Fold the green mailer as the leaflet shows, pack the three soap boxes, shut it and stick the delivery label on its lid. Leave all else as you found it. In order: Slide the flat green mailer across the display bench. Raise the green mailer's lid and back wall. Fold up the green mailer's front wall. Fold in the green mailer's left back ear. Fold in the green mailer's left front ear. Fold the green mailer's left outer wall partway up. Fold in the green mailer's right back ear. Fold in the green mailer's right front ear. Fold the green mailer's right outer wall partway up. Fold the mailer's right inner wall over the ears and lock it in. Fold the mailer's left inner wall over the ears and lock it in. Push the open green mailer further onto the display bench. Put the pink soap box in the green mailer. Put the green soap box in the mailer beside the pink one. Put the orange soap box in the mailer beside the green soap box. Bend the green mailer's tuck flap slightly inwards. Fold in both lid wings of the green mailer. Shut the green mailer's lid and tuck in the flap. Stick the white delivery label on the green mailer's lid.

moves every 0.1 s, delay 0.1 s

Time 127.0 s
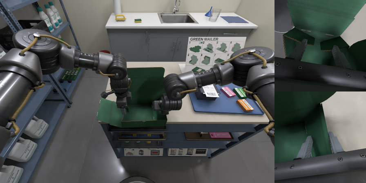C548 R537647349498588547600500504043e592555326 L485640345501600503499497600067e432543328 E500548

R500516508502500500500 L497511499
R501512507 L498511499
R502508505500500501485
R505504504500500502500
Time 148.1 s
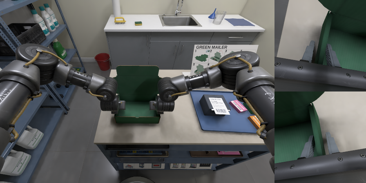C548 R534652354500586550600500500030e586559326 L474652354500587550600500500030e425553327 E500548

R500492500 L500492500
R500483500 L500483499
R503470499500501500500 L499469498
R509462497499504501540 L495458496499500500510
R521459495499510501540e510463498 L489447490498500498500e482456494
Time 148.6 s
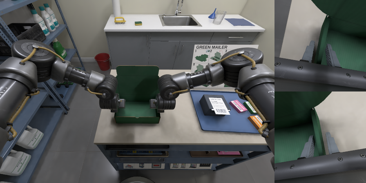C548 R534647354500586550600500500030e587554326 L474646354500587550600499500030e424549326 E500548

R535463491498516501540e512454496 L482442483496500497500e469450488
R551472487497523502540e519455492 L473443475493501495500e454451480
R565482484495529503540e528461488 L466447470491501494500e442456472
R574490484495532503540e541473483 L466453469491501493500
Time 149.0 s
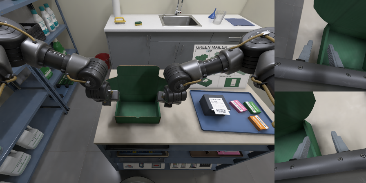C548 R546632351507588548598502481064e592539325 L468625348504589546600496500040e413531322 E500548

R579493487495532503500e551484478 L470459471492501494500
R581496492495529503500e558494473 L478471478493501495500
R582498498496526503500e560498468 L485480486
R582500503497522502500 L493490493497500499500
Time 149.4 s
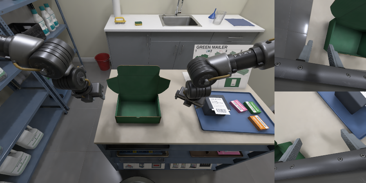C548 R579629346521591535580504440104e617531314 L456609337513592536599487499040e391519309 E500548

R582500508497519501500
R582500510497517501500
R582500510498517502500
R582500510498517502500 L499500500
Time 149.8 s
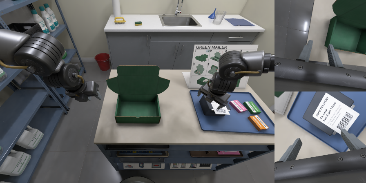C548 R610629349527593525562503422104e635534299 L454607336513593534599486499040e389518308 E500548

R582499511498517501500
R582499511498517501500
R580501511498516501500
R572506510498514501500
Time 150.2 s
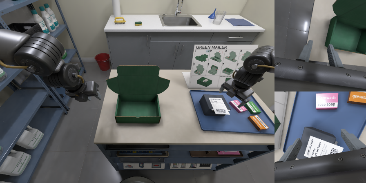C548 R642629353529594516543502410104e643538292 L454607336513593534599486499040e389518308 E500548

R562512509499513501500
R544517506499509500500e495520509
R528521504500506500500e496521507
R513520503
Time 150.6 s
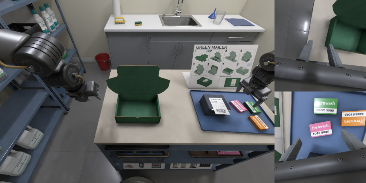C548 R662633356529595509529501404104e642542294 L454607336513593534599486499040e389518308 E500548

R504516502500501499500
R499509501
hold
hold
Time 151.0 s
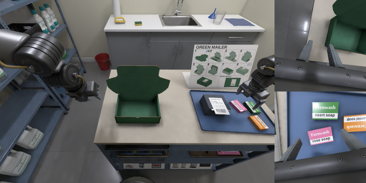C548 R666639356530595508527500404104e640548296 L454607336513593534599486499040e389518308 E500548

hold
R499505500
R498510500500500500492
R497519500
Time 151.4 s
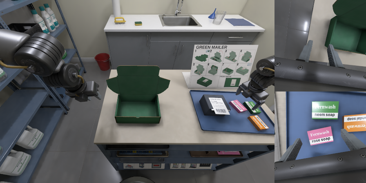C548 R666641356530595508527500404104e640548296 L454607336513593534599486499040e389518308 E500548

R497524500
R498528499
R498526500
R499520500
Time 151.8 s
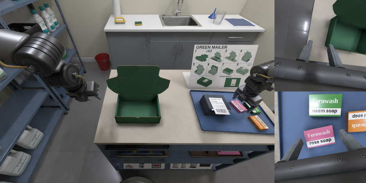C548 R665650356530595508527500404096e639553297 L454607336513593534599486499040e389518308 E500548

R499513500
hold
hold
R500500500
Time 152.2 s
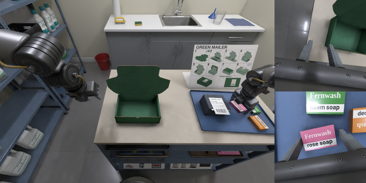C548 R664654356530595508527500404096e638557298 L454607336513593534599486499040e389518308 E500548

R500500500500501500480
hold
hold
hold
hold
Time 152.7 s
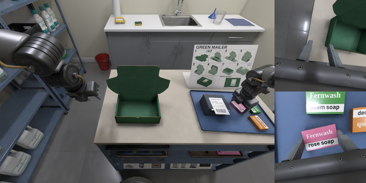C548 R664655356530595508526500403081e637557299 L454607336513593534599486499040e389518308 E500548

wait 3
R500495500
R500489500
R500477500
R499466499500499500500
R496455498500498500500
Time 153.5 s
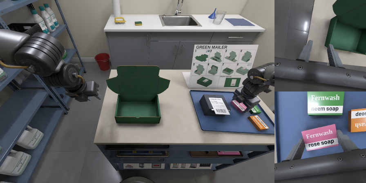C548 R664651356530595508526500404081e638554298 L454607336513593534599486499040e389518308 E500548

R489451498500495500500
R477456497500490500500e510470486
R463465495500483500500
R447479492500475500500
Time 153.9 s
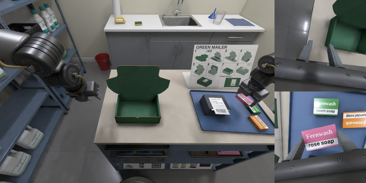C548 R660634356529595511533501406081e642544293 L454607336513593534599486499040e389518308 E500548

R435490491499470500500
R427498491499467500500
R424500491499465500500e497494503
R424501490500465501500e494495507
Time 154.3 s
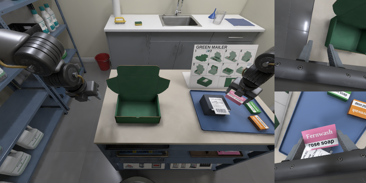C548 R638628353524595521564500424081e645539289 L454607336513593534599486499040e389518308 E500548

R424501490500465501500e491495511
R423501490500465501500e486497517
R423501490499464501500
R424500491499465500500
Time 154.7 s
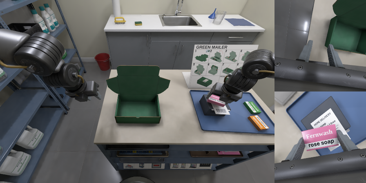C548 R609628349513595529592500460081e642537293 L454607336513593534599486499040e389518308 E500548

R423500492499465500500
R423501493500465500500e469498530
R423501495500465501500e466499530
R424501498500465501500e462498530
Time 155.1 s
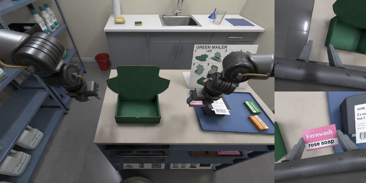C548 R577628346497595531599499512081e628536306 L454607336513593534599486499040e389518308 E500548

R425501501500465501500
R425501503500465500500
R425500503500466500500
R425500503500466500500
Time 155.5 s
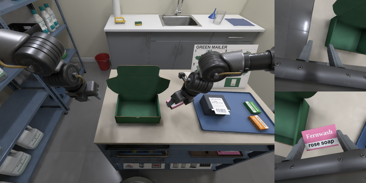C548 R552628346485595527586499550081e616536315 L454607336513593534599486499040e389518308 E500548

R426500503500466500500e448500522
R425500503500466501500e442501520
R426500503500466501500e441500516
R427501503500466501500
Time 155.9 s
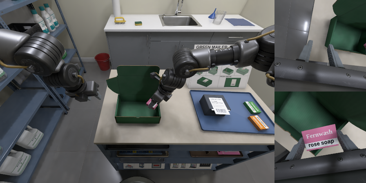C548 R523629347475595517556499583081e595537324 L454607336513593534599486499040e389518308 E500548

R430503503500467500500
R439509503501472500500
R451519502501478500500
R468531501501485500500
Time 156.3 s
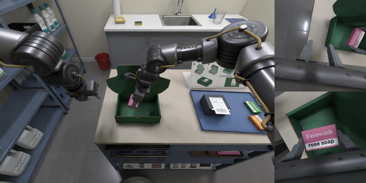C548 R496630348470595505516500599081e571538327 L454606336513593534599486499040e390518307 E500548

R483539501500492500500
R494542501500497501500
R499540501
R501532500
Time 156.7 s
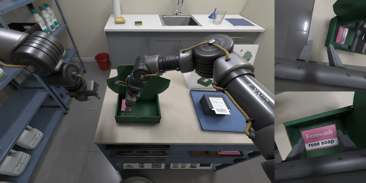C548 R487645349469595500501500600081e559551328 L454606336513593534599486499040e389518307 E500548

R501523500
R501513500
R500507500500500500510
R500503499500500500509
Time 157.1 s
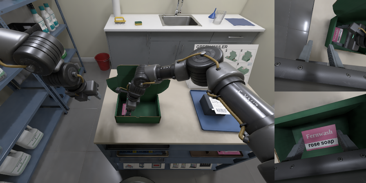C548 R487653349469595501501500600081e559556327 L454606336513593534599486499040e389518307 E500548

hold
hold
hold
hold
R500492500
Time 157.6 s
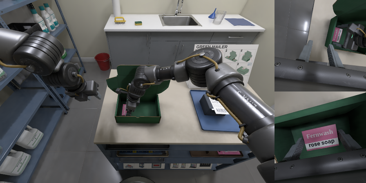C548 R487654349469595501501500600090e558556327 L454606336513593534599486499040e389518307 E500548

R501483500
R502470500
R505461499500501500484
R514456499500504500500
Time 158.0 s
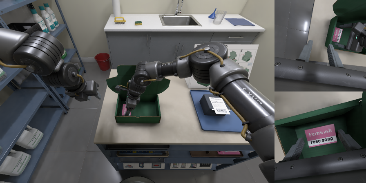C548 R487647349469595501501500600090e560552328 L454606336513593534599486499040e389518307 E500548

R527459499500507500500
R545469498500510500500e547472498
R559480498500514500500
R570490497499517500500
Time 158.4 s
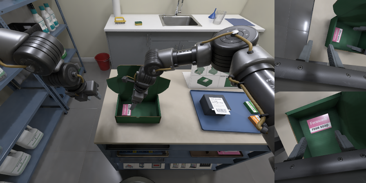C548 R500633348469595505512499599074e572541328 L454607336513593534599486499040e390518308 E500548

R575495496499518500500
R577497496499519500500
R577497496500519500500
R577497496500519500500e565496471
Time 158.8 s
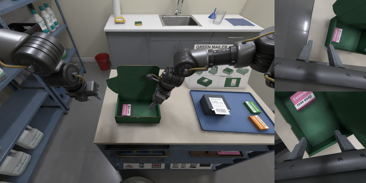C548 R528631347471595511536500593074e598538323 L454607336513593534599486499040e389518307 E500548

R577497496500519500500e561494467
R577497496499519499500e559496463
R577498496499518499500e555500460
R577498498500518500500e551502457
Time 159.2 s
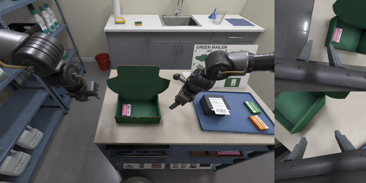C548 R561629345475595519560500580074e628537307 L454607336513593534599486499040e389518308 E500548

R578498500500518500500
R578499502500517500500
R578499504500516499500
R579499506500516499500
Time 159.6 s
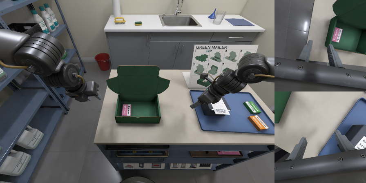C548 R587629346479595524575500566074e642538293 L454607336513593534599486499040e389518308 E500548

R579500507500516500500e524502463
R579500506500516500500
R579500506500516500500
R579500506500516499500
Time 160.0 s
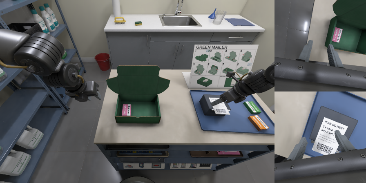C548 R618629348484595527587500549074e652540278 L454607336513593534599486499040e389518308 E500548

R580500507500516499500
R580500507500516499500
R579500507500516500500
R578500507500516500500
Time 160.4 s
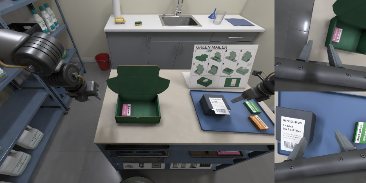C548 R648629351490595530596500529074e655542272 L454607336513593534599486499040e389518308 E500548

R577501507500516499500
R569506507500514499500
R558512506500512499500
R541519505500508499500
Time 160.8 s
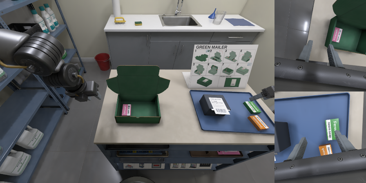C548 R676630353496595531599501510074e653545276 L454607336513593534599486499040e389518308 E500548

R527522503500505499500
R513521502
R504516501500501499500
R500509501
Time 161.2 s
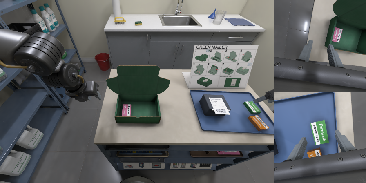C548 R686638354498595531600501504074e649551284 L454607336513593534599486499040e389518307 E500548

hold
hold
hold
R499500500
hold
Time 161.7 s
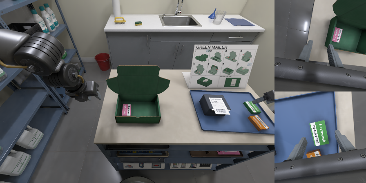C548 R686639354499595531600500503074e648553285 L454607336513593534599486499040e389518308 E500548

R499505500
R498510500500500500492
R497519500
R497524500
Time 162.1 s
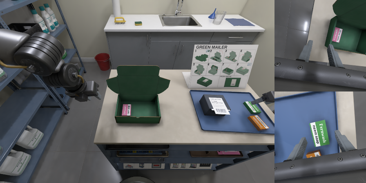C548 R686642354499595531600500503074e648554285 L454607336513593534599486499040e389518308 E500548

R497528500
R498526500
R499520500
R500513500
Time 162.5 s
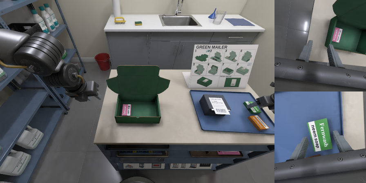C548 R685652354499595531600500504066e646560287 L454607336513593534599486499040e389518308 E500548

R500506500
hold
hold
R499500500500500500480
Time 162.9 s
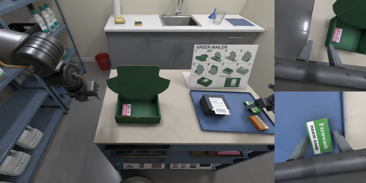C548 R685654354499595531600500503066e645563288 L454607336513593534599486499040e389518308 E500548

hold
hold
hold
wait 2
R500495500
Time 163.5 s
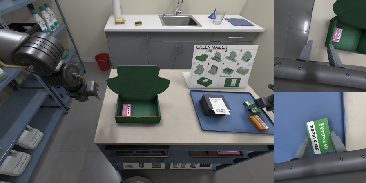C548 R684654354499595531600500503052e645563288 L454607336513593534599486499040e389518308 E500548

R500489500
R500477500
R500466499
R496455498
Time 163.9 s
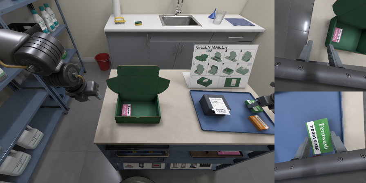C548 R684649354499595531600500503052e646560287 L454607336513593534599486499040e389518307 E500548

R489450498
R475454498
R462465496
R445480495500501500500
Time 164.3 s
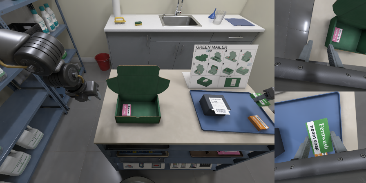C548 R679632354499595531600500503052e651548280 L454607336513593534599486499040e389518308 E500548

R433490494
R425497494e506494486
R423499494
R422500494
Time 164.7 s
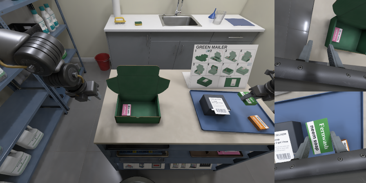C548 R650628351500595531600499502052e656544271 L454607336513593534599486499040e389518308 E500548

R422500494
R422500493
R422500493
R422500493500501501500e479492536
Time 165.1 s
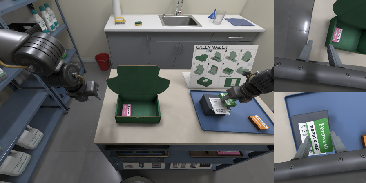C548 R624628349500595532600499502052e654543275 L454607336513593534599486499040e389518308 E500548

R422500494
R422500493
R422500493
R423500495
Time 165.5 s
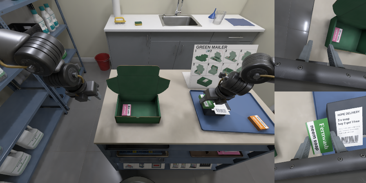C548 R595628346500595532600500501052e644541291 L454607336513593534599486499040e389518308 E500548

R424500497e442494553
R424500500499501500500e437492550
R425500503e431494546
R425501504e430497539
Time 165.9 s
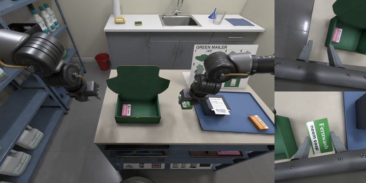C548 R566628346500595531600500501052e623539310 L454607336513593534599487499040e389518308 E500548

R425501504e426496533
R425501504e423488526
R426500505e422489519
R427501505501501501500e425496513
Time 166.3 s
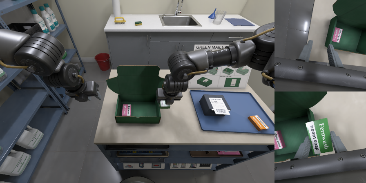C548 R533629348500595531600500500052e587535325 L454607336513593534599486499040e389518308 E500548

R430503505
R439510504
R452519503500500500500
R469531502
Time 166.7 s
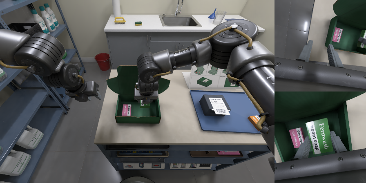C548 R510633349500595531600500499052e563540327 L454607336513593534599486499040e390518308 E500548

R483539502
R494542501
R499540500
R502532500
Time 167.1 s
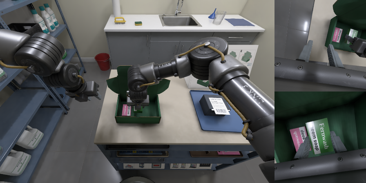C548 R505646350501595531600500499052e557549327 L454607336513593534599486499040e390518308 E500548

R501523500
R501513500
R500507500500500500510
R500503500500500500507
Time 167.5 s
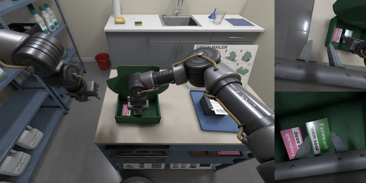C548 R505654350500595531600500499052e556556327 L454607336513593534599486499040e390518308 E500548

hold
hold
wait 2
R501492500
R501483500
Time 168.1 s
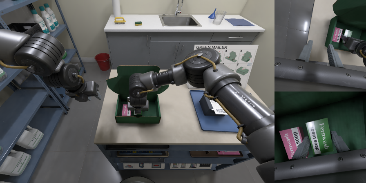C548 R505655350500595531600500499059e557556327 L454607336513593534599486499040e389518308 E500548

R502469500
R505461499500500500516
R516456498
R529460496
